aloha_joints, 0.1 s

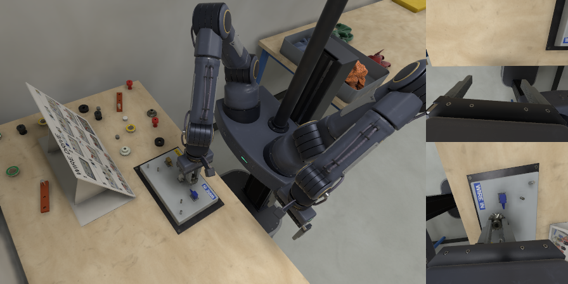R joints -33 50 3 101 -26 45 -35, 396 43 944, 0 0 -100, 100 4 0, 21. L joints -10 -5 -35 138 -32 42 -2, 241 331 994, 0 0 -100, 0 -100 0, 110. Torso joints 584. Base. Camera 726 474 1791, -43 -48 -77, -84 52 15
[-0.174, -0.089, -0.617, 2.402, -0.564, 0.737, -0.037, 1.00, -0.584, 0.867, 0.052, 1.756, -0.461, 0.787, -0.614, 0.19, 0.584, 0.000, 0.000, 0.000]

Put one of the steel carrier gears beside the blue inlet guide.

[-0.174, -0.089, -0.617, 2.403, -0.564, 0.737, -0.037, 1.00, -0.584, 0.879, 0.048, 1.758, -0.465, 0.772, -0.610, 0.00, 0.584, 0.000, 0.000, 0.000]
